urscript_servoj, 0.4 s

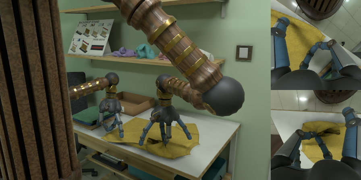R joints 80 47 -127 119 36 -87 9, 420 -217 78, -1 0 -100, 68 73 0, 0, tips 0 -10 176, 115 0 177, 0 9 175, -122 0 175. L joints -51 -11 30 109 9 -109 12, 406 138 48, -17 1 -99, -97 20 16, 0, tips 0 9 175, 115 0 177, 0 -6 172, -116 0 177. Torso joints 524. Base. Camera -436 -726 617, 75 59 -28, 61 -79 -4
servoj([1.3886, 0.8279, -2.2154, 2.0733, 0.6344, -1.5106, 0.1561]) # right
rq_move(255) # right
set_thumb([0.000, -0.010, 0.176]) # right
set_index([0.115, 0.000, 0.177]) # right
set_middle([0.000, 0.009, 0.175]) # right
set_ring([-0.122, 0.000, 0.175]) # right
servoj([-0.8936, -0.1872, 0.5265, 1.9103, 0.1559, -1.9003, 0.2017]) # left
rq_move(255) # left
set_thumb([0.000, 0.009, 0.175]) # left
set_index([0.115, 0.000, 0.177]) # left
set_middle([0.000, -0.006, 0.172]) # left
set_ring([-0.116, 0.000, 0.177]) # left
set_torso([0.524])
set_base([0.000, 0.000, 0.0000])

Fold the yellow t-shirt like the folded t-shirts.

servoj([1.3758, 0.8248, -2.1986, 2.0632, 0.6382, -1.5115, 0.1509]) # right
set_thumb([0.000, -0.006, 0.173]) # right
set_index([0.116, 0.000, 0.177]) # right
set_middle([0.000, 0.000, 0.169]) # right
set_ring([-0.121, 0.000, 0.175]) # right
servoj([-0.8703, -0.1520, 0.5383, 1.8791, 0.1538, -1.9279, 0.2571]) # left
rq_move(251) # left
set_thumb([0.000, 0.011, 0.179]) # left
set_index([0.146, 0.000, 0.158]) # left
set_middle([0.000, -0.012, 0.179]) # left
set_ring([-0.146, 0.000, 0.157]) # left
set_base([0.000, 0.000, -0.0005])
